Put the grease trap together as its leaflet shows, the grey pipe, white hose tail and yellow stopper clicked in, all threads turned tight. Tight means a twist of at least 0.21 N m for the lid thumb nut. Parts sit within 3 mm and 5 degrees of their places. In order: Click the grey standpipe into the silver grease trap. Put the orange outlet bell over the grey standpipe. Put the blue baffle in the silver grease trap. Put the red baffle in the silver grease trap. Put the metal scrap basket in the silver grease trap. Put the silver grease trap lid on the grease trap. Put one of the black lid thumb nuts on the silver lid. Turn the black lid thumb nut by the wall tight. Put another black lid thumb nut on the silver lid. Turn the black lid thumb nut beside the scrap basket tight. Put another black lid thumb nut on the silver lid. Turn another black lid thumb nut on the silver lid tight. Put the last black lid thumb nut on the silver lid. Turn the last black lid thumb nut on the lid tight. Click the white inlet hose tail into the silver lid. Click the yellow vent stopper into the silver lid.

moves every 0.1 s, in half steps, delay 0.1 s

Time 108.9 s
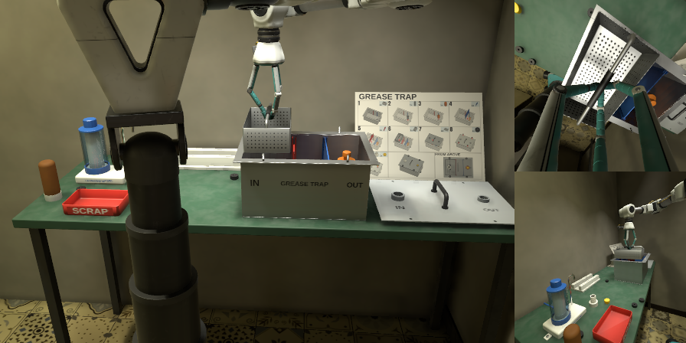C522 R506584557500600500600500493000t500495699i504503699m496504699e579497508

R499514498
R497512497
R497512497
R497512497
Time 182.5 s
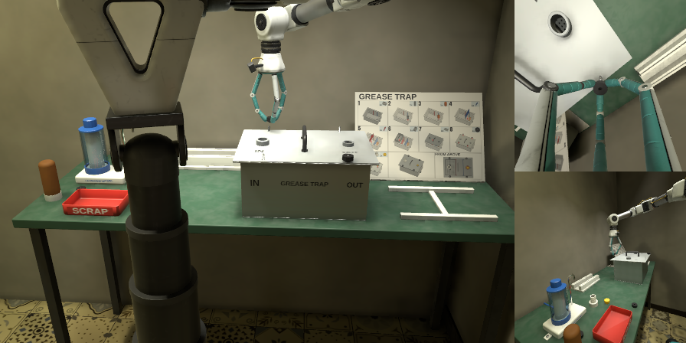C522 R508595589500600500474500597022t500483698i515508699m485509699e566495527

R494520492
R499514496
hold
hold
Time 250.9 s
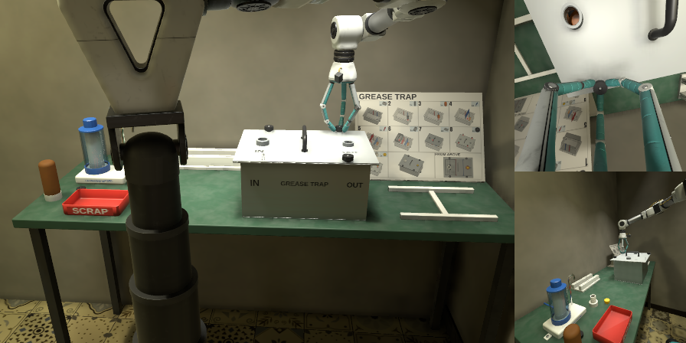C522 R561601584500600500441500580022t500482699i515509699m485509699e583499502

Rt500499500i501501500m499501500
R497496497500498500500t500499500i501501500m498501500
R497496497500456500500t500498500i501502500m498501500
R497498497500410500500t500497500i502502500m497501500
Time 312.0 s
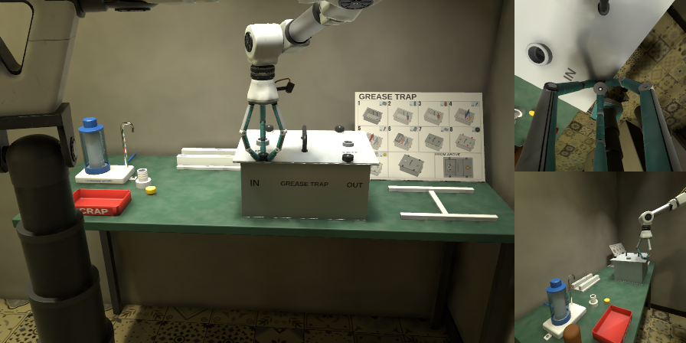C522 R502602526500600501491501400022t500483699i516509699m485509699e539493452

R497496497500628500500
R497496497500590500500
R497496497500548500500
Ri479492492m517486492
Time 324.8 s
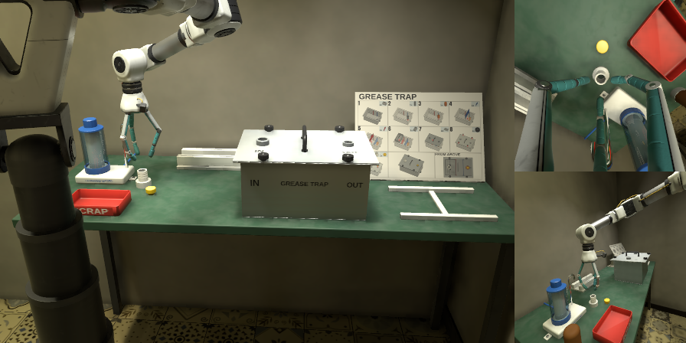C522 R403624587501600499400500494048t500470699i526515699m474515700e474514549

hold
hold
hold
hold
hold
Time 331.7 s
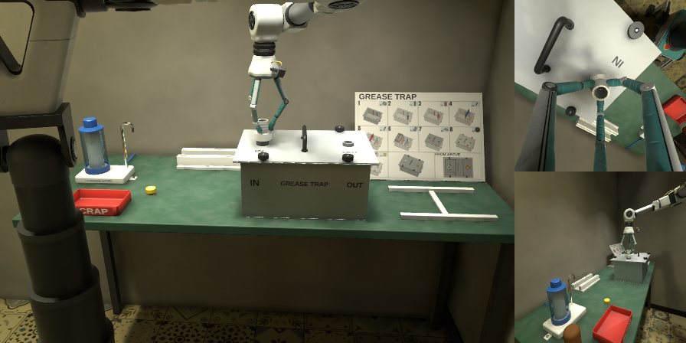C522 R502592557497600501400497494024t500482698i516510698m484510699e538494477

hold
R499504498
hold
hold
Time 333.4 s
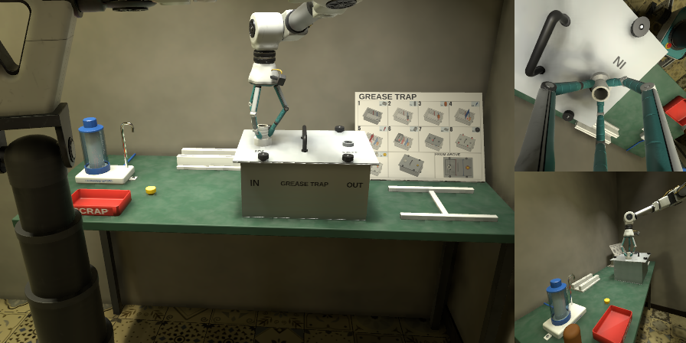C522 R502597557497600501400497494024t500482697i517509698m484510698e537495479

R499482496
R499482496
hold
hold
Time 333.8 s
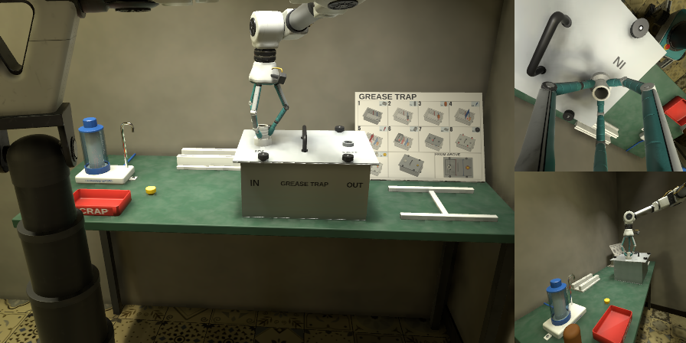C522 R502596557497600500400497494024t500483697i517510698m484511698e537494479

hold
Rt500515495i479487492m521487492
R497486497t500501500i500500501m501500500
Rt500499500i501500500m499500500
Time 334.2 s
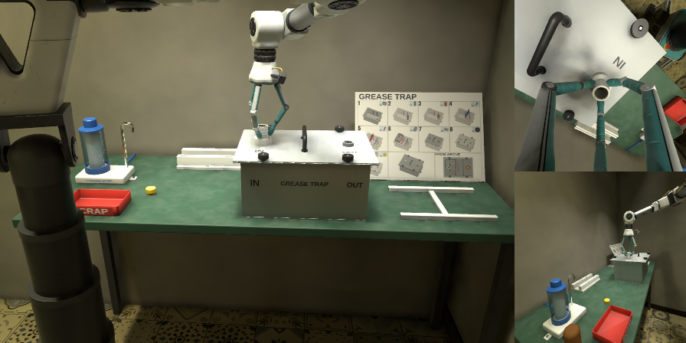C522 R502596557497600500400497494025t500482697i517510699m483511699e537494478

Rt500499499i501501499m499501499
Rt500499499i501501499m499500499
Rt500498500i502501500m499501500
Rt500493501i505503500m495503500
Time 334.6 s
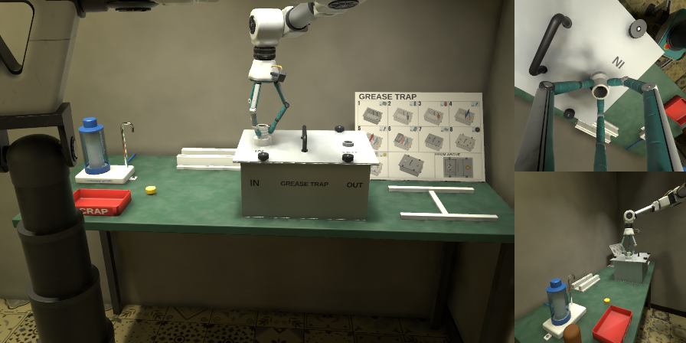C522 R502595557497600501400497494031t500479697i519512698m481512699e537494478

Rt500491502i506503501m494503501
Rt500494502
R499494498
R499478498m499500500
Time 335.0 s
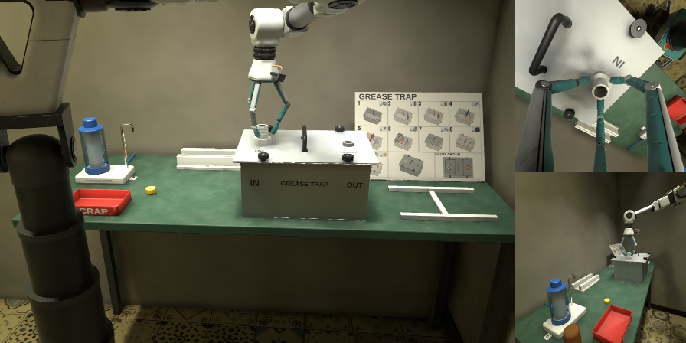C522 R502595557497600501400497494045t500471699i525515699m475515699e537494478

R499456498e500504485
R497428497e502504480
R486410498t500499500i502500500m499500500e502504484
R449422502
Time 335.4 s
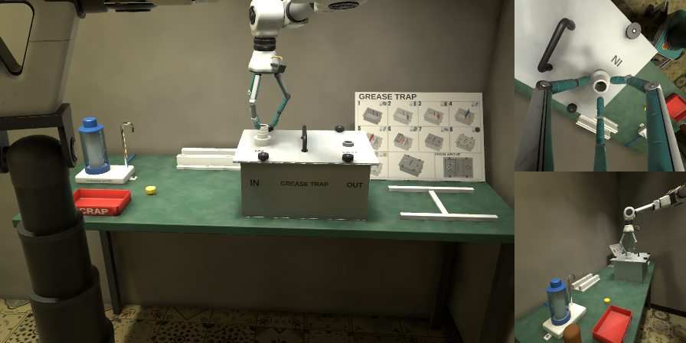C522 R502587557497600501400497494045t500471699i525515699m475515699e538495476

R410448510
R377476515499498498500
R364490517
R360496516
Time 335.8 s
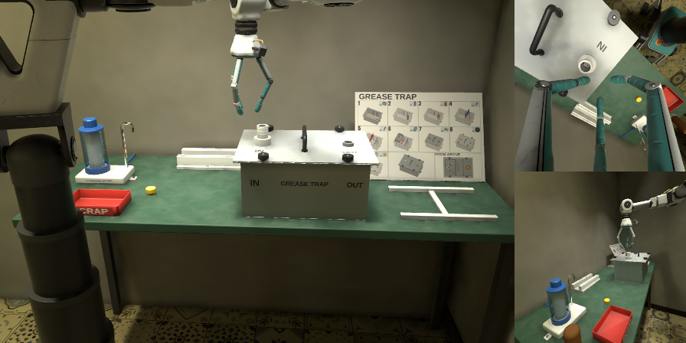C522 R487578559498600501400498493047t500470699i527515699m474515699e537494482

R361498514
R363498515500500500500
R363498515e447496606
R363498515501500498500e439494605
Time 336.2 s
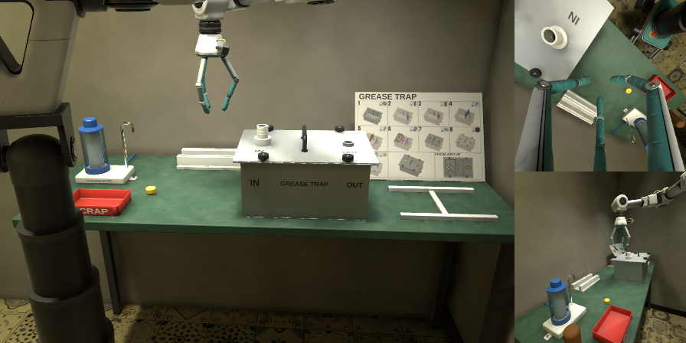C522 R463578563498600500400498493047t500470699i527515699m474515699e530494501

R363500515e431492605
R363506515
R365516515
R371536513500500500500
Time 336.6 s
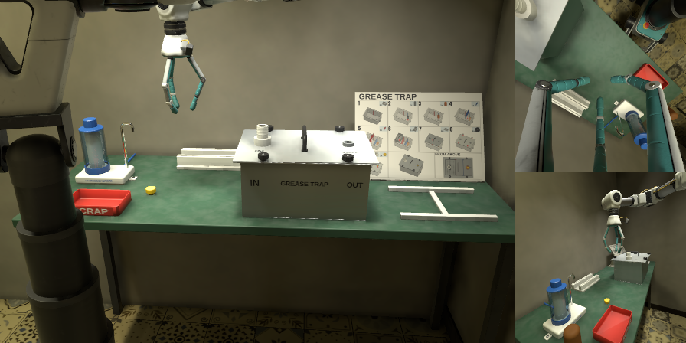C522 R440579566500600500400500493047t500470699i527515699m474515699e518493520

R380554514
R395578510
R412594508
R438612505e437548538
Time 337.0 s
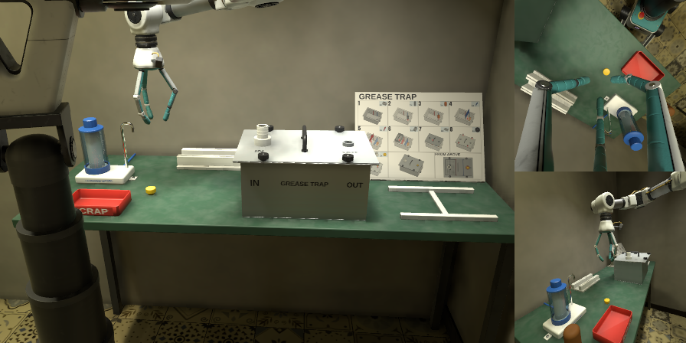C522 R420590569500600500400500493047t500470699i527515699m474515699e502496536

R458620502
R477628502
R488628499502500501500
R496624499
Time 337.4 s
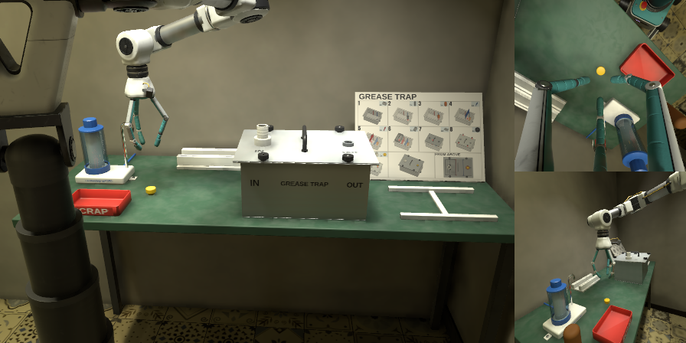C522 R413611570500600500400500493047t500470699i527515699m474515699e491505542

R499614498
R499592498e479542500
R499566496
R499536498
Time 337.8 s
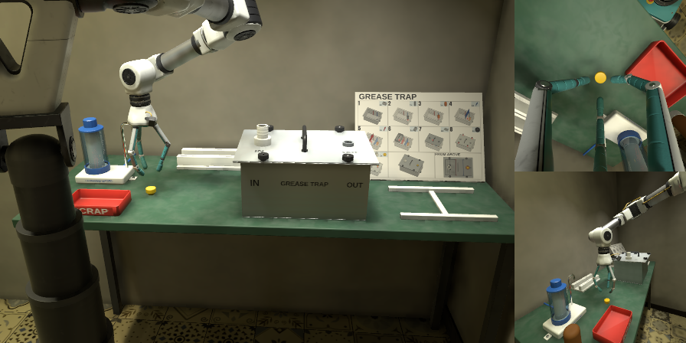C522 R412630570500600500400500493047t500470699i527515699m474515699e486515543

R499514498
hold
hold
R499514498
R499532498
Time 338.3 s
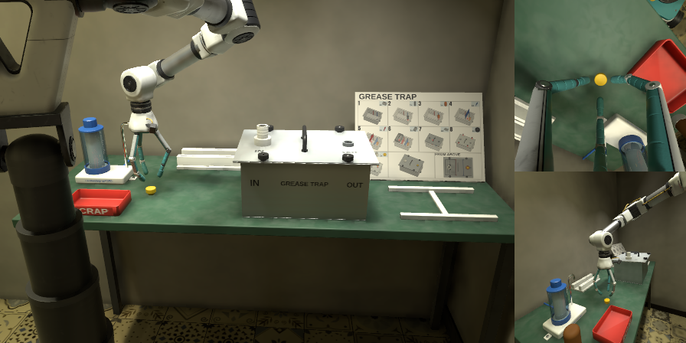C522 R412633570500600500400500493047t500470699i527515699m474515699e485517543

R499546496
R499548498
R499546498
R499540498
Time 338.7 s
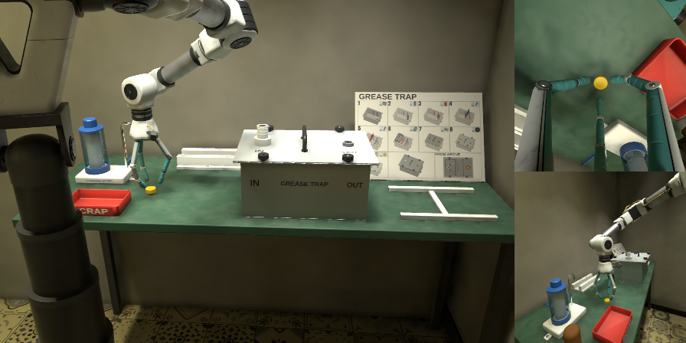C522 R412641570500600500400500493047t500470699i527515699m474515699e483522543

R499526498
hold
hold
Rt500502500i497499500m502499500
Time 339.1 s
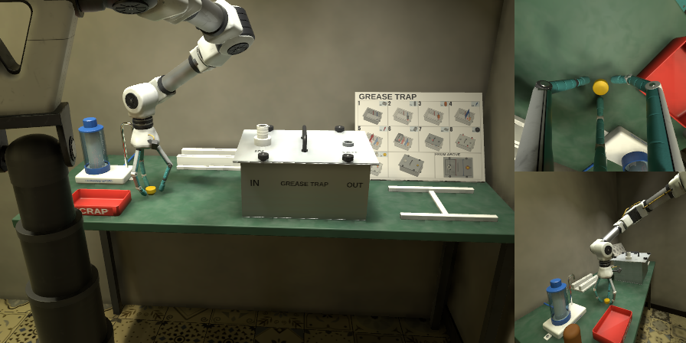C522 R412646570500600500400500493047t500470699i527515699m474515699e481524542

Rt500508500i493496500m507496500
Rt500511500i489494500m510494500
Rt500511500i490494500m510494500
Rt500502499i496498499m503498499
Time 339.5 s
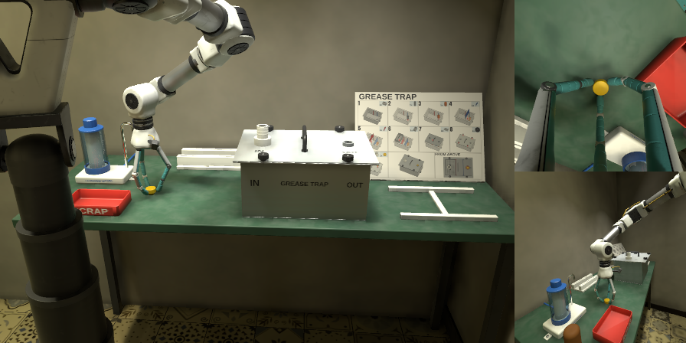C522 R412646570500600500400500493029t500479699i518510700m482511700e482524542

R499498498t500508497i488493495m512493495
Rt500516494i479488491m521488491
Rt500520493i475486489m525486489
Rm524487490
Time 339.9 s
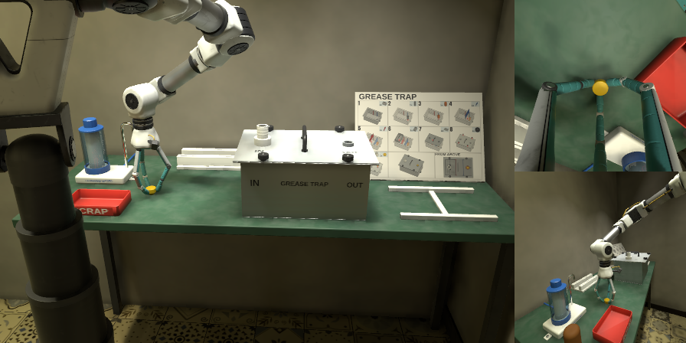C522 R412646570500600500400500493026t500481698i517509699m483509699e482524542

Rt500518494
hold
Rm524486490
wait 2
R499478498
R499456498
R499426498
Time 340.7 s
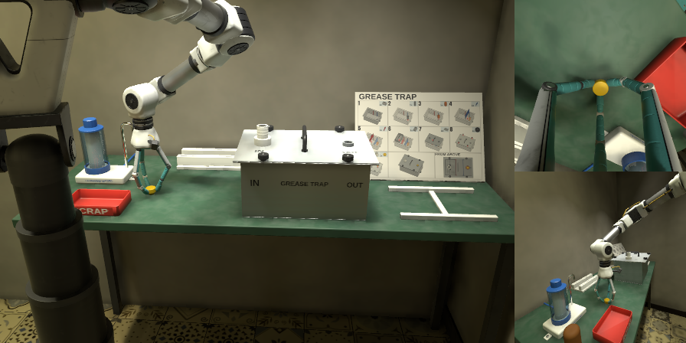C522 R412645570500600500400500493025t500482698i517510699m483509699e482524542

R499406498e526450503
R496384499
R499370498
R499360496
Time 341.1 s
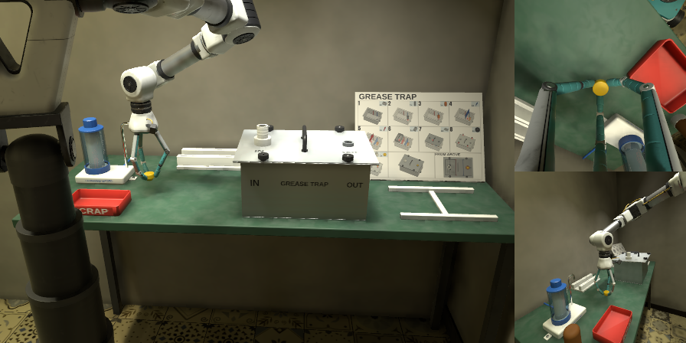C522 R412631570500600501400500493025t500482698i517510699m483509699e486516543

R501358496
R505358497i476485490m525487490e531436492
R511360497e537432488
R531364494
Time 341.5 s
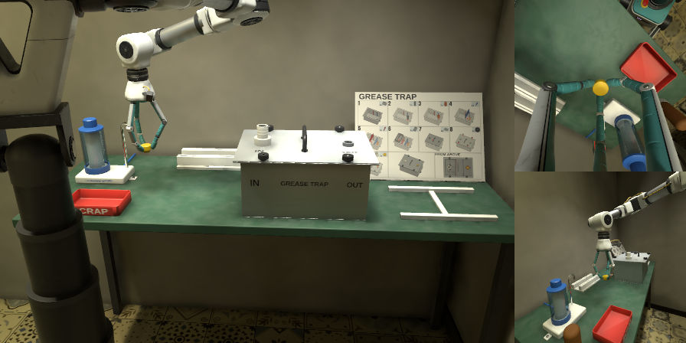C522 R413607570500600501400500493025t500482698i517510699m483510699e492505542

R551372490
R578388489
R598408486
R616436485
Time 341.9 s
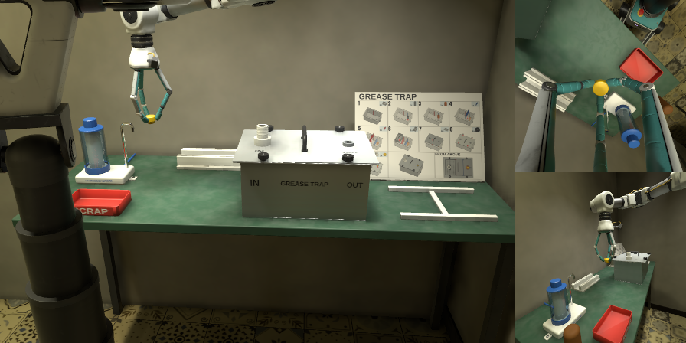C522 R423583569500600501400500493025t500482698i517509699m484510699e506494533

R627456484
R634476482
R636488483
R636494483
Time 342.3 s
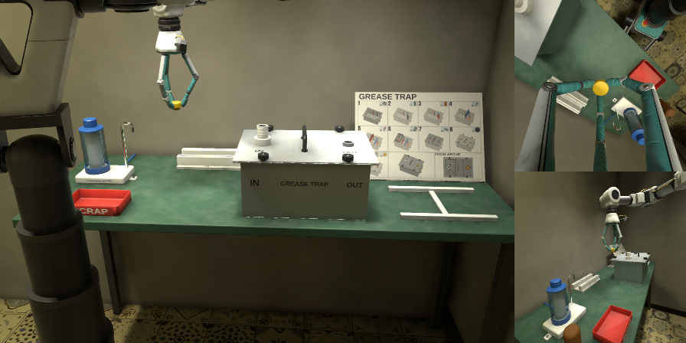C522 R442576567500600501400500493025t500482698i517509699m484510699e518493521

R638496483
R638498483
R638498481
R637498481
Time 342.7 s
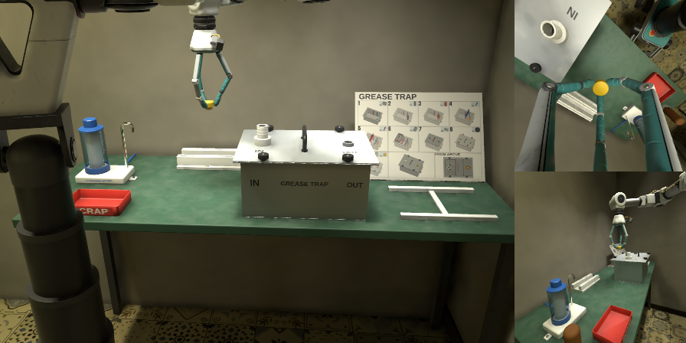C522 R469576563499600501400500493025t500482698i517509699m484510699e532494497

R636496483t500517495i475486489
R638496483
R638498483
R638498483
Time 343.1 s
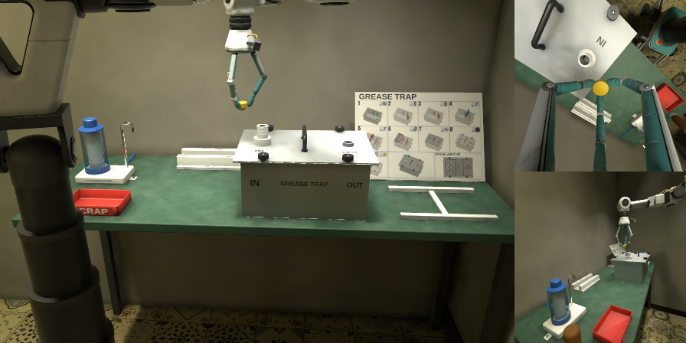C522 R490576561500600500400500493025t500482698i517509699m484510699e536494485

R638498483
R638496483
R638498483
R636496483
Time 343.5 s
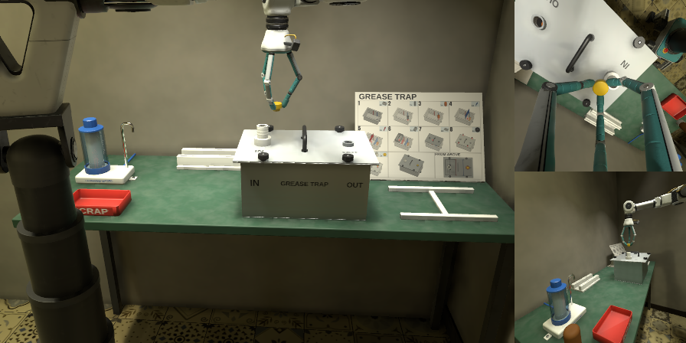C522 R517576558499600500400500493025t500482698i517509699m484510699e539493470

R636496483
R636498483
R636502483
R627518484
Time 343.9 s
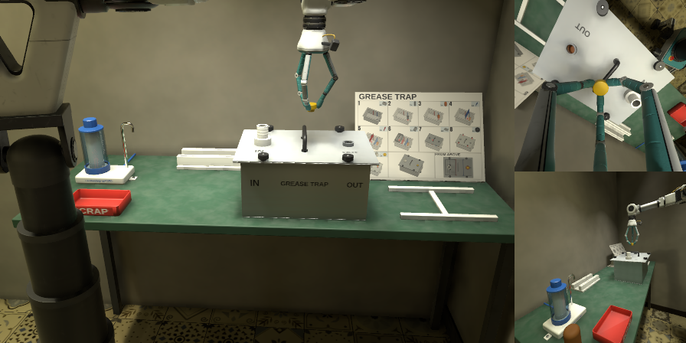C522 R541576555499600500400499493025t500482698i517509699m484510699e539492465

R612538486
R584562489
R554574493
R527572493
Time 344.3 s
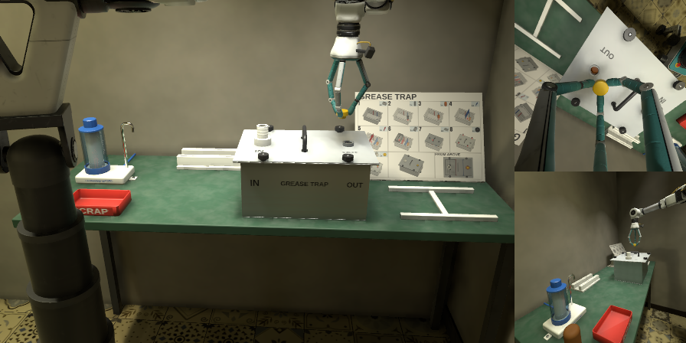C522 R559582553499600500400499493025t500482698i517509699m484510699e539492466

R510558495
R501536496
Re500530508
hold
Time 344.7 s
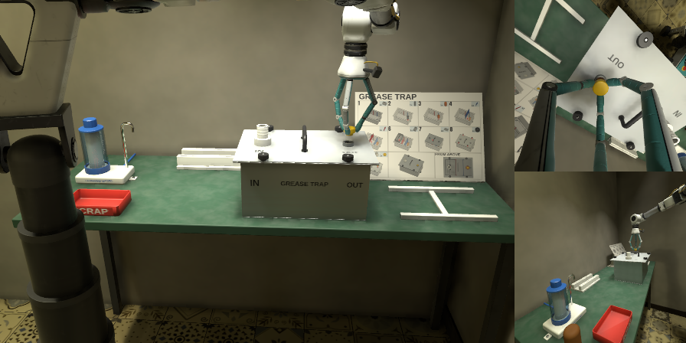C522 R563593552500600500400500493025t500482698i517509699m484510699e539492469

hold
hold
Re501528504
R496496499
hold
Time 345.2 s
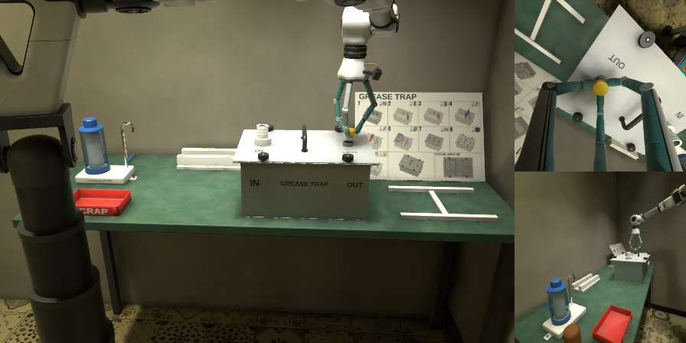C522 R563594552500600500400500493025t500482698i517509699m484510699e539493469

R496500499499500502500t500526491i463480482m535480483
R496508499501500504500t500529489i459478479m539477480
R496514499t500529488i459477477m539477479
R499518498
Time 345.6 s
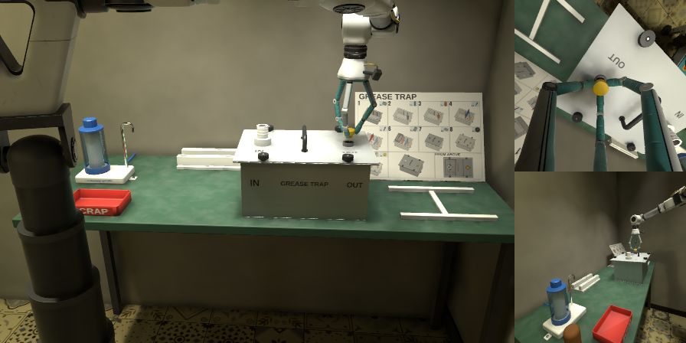C522 R563594553499600500400499493024t500482698i516510699m484509699e539496469

R497518497t500529489m540478479
R497516497i460476478
R497512497
hold
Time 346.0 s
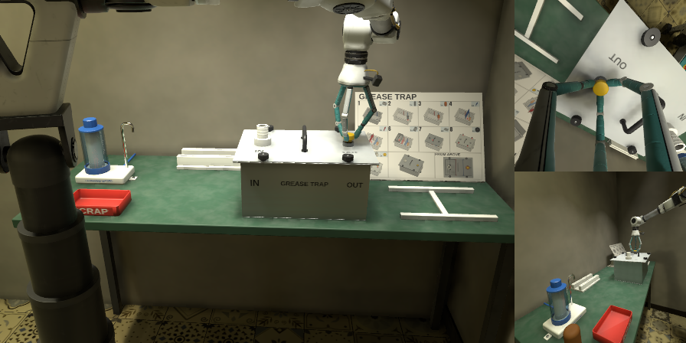C522 R563598553498600501400498493024t500482698i516510698m484509698e539496470

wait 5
R494496498
hold
hold
R496504499499500502500
R497510497
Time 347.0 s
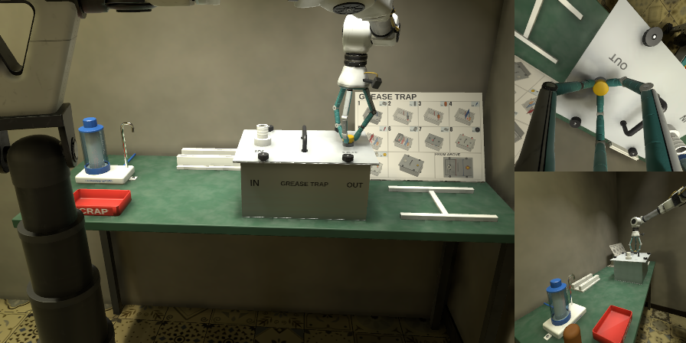C522 R563599553498600501400498493024t500482698i516510699m484509698e539496470

R496516499
R494518498
R494524498
R497528497500500500500
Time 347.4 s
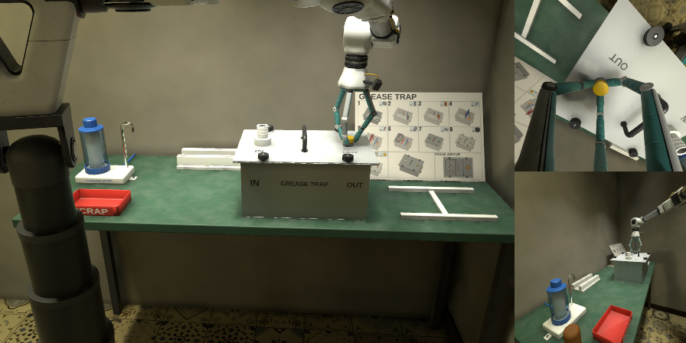C522 R562600553498600501400498494024t500482698i517509698m484509698e538496471

Rt500531487i460478479m539478480
R497526497
hold
hold
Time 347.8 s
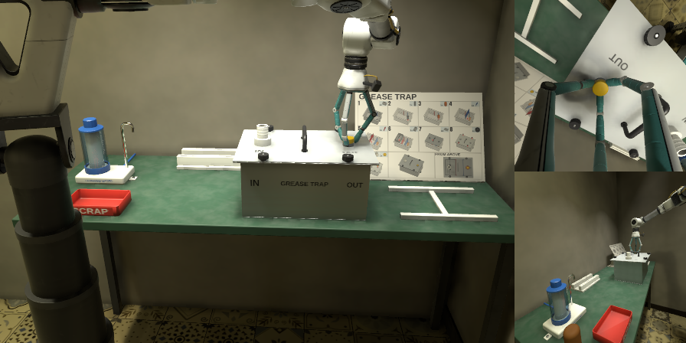C522 R562601553498600502400498494024t500481697i517509697m484509698e538496472

R496512499
R497500497
R496490499e499506498
R497482497
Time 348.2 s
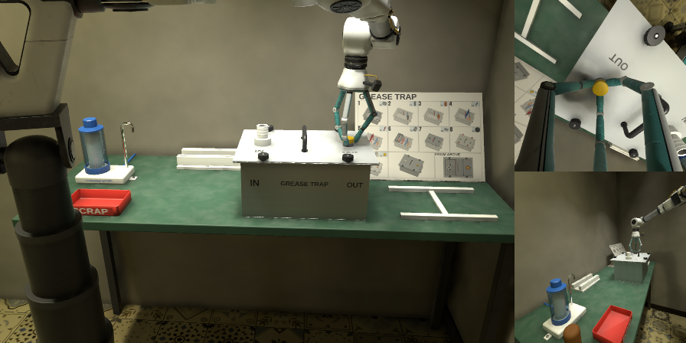C522 R562600553498600501400498494024t500482697i517509698m484509698e538496472

R496480499
hold
hold
hold
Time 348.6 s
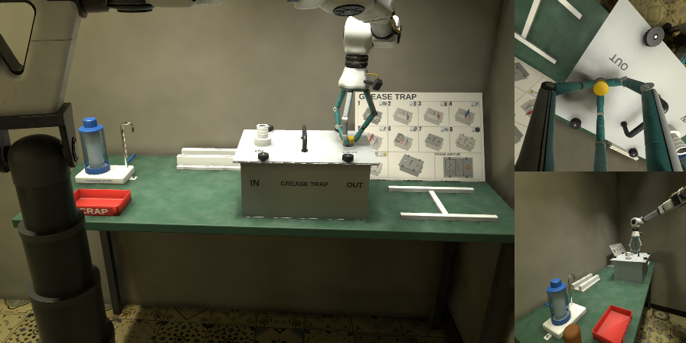C522 R563600553497600500400497494024t500483697i517510698m484510698e539497470

R494484498t500515496i479487492m521488492
Rt500501500i499500500m500500501
Rt500499500i500501500m499501500
Rt500499499i501501499m499501499
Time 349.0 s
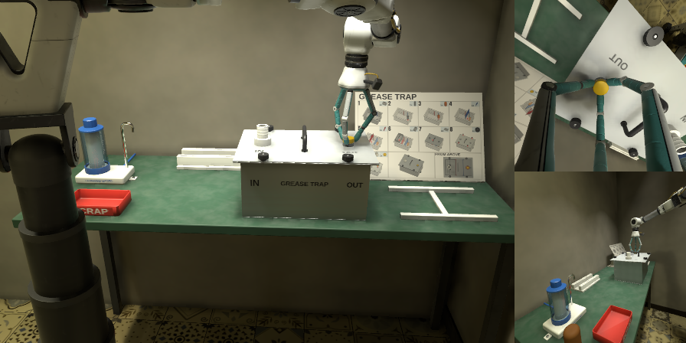C522 R563600553497600501400497494026t500481698i518510699m484510699e539497470

Rt500499499m498501499
Rt500499499i501501499m497502500
Rt500494501i505503501m493504501
Rt500491502i505503501
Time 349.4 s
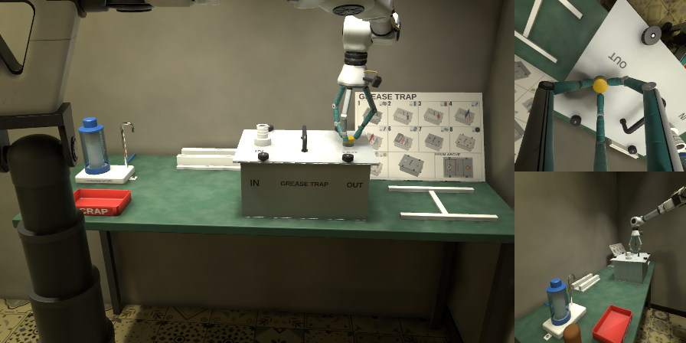C522 R562598553498600501400498494031t500478697i519511698m482511698e539496470

Rt500494502i504502501m495502501
hold
Ri501501500
hold
R497498495
hold
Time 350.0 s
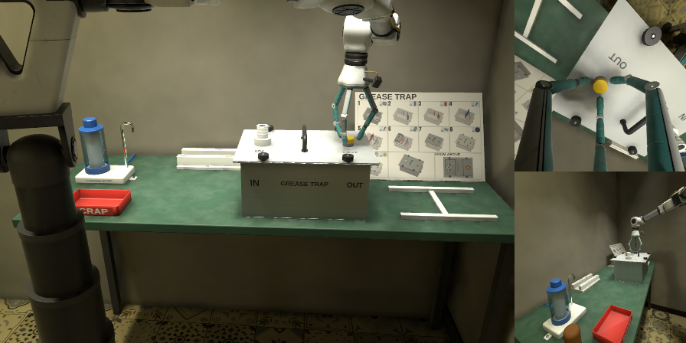C522 R562598553498600501400498494045t500471699i525515699m475514700e539497470

hold
R497480497
R497460497t500497500i503501500m497502500
R497436497t500491500i508504500m492505500
R497422495t500486500i512507500m488507500
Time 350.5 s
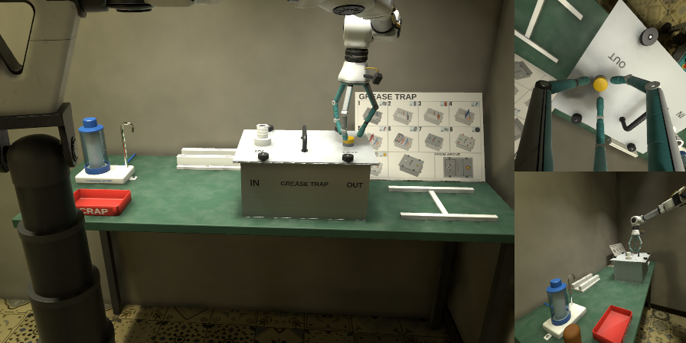C522 R562595553498600501400498494049t500469699i527516699m473515700e539496469

R495406496499500498500t500487500i512507500m488507500
R497394497e500502494
R496388499
R496390499499500498500
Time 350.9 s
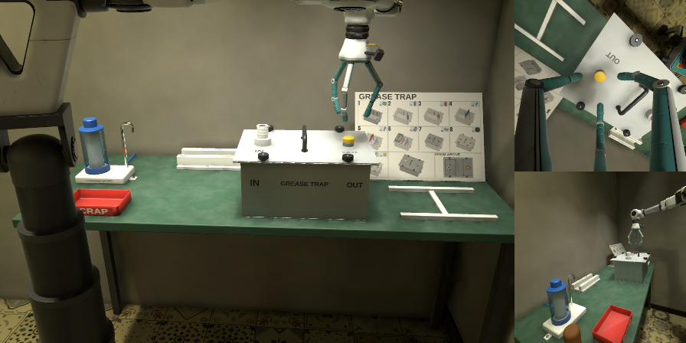C522 R562579552499600501400499494079t500454699i540523699m460523700e539495465

R497410497
R497432497499500498500
R497460497
hold
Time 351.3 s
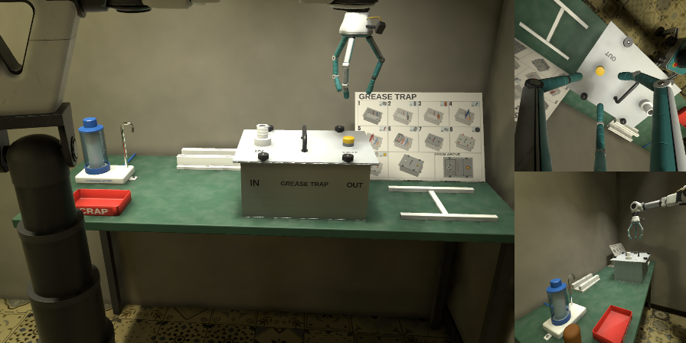C522 R562564552500600501400500494079t500454699i540523699m460523700e539495465

hold
hold
hold
hold
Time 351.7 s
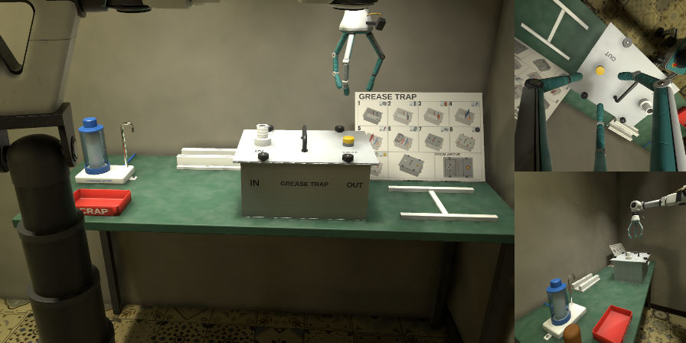C522 R562563552500600500400500494079t500454699i540523699m460523700e539495465

hold
hold
hold
hold
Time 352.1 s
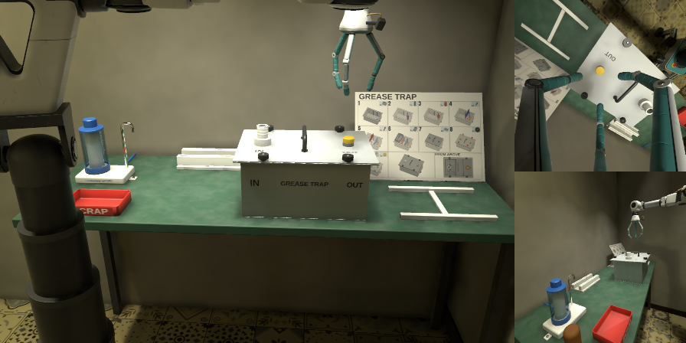C522 R562563552500600500400500494079t500454699i540523699m460523700e539495465

done
